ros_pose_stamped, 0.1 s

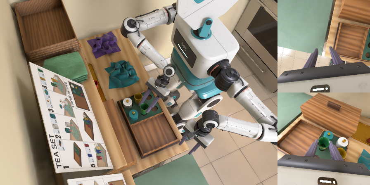R 401 110 103, 63 24 -74, 35 -94 0, 47. L 314 412 159, 24 9 -97, 34 -94 0, 50. Base. Camera 674 583 1230, -22 -44 -87, -92 40 3
right_pose: {position: {x: 0.4010, y: 0.1098, z: 0.1028}, orientation: {x: -0.919, y: -0.165, z: -0.353, w: 0.066}}
right_gripper: {position: 0.0470}
left_pose: {position: {x: 0.3145, y: 0.4116, z: 0.1590}, orientation: {x: -0.976, y: -0.172, z: -0.128, w: 0.021}}
left_gripper: {position: 0.0504}
base: {forward: 0.0000, left: 0.0000, turn_left: 0.000}

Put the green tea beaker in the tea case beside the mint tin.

right_pose: {position: {x: 0.4001, y: 0.1094, z: 0.0988}, orientation: {x: -0.918, y: -0.165, z: -0.353, w: 0.066}}
right_gripper: {position: 0.0395}
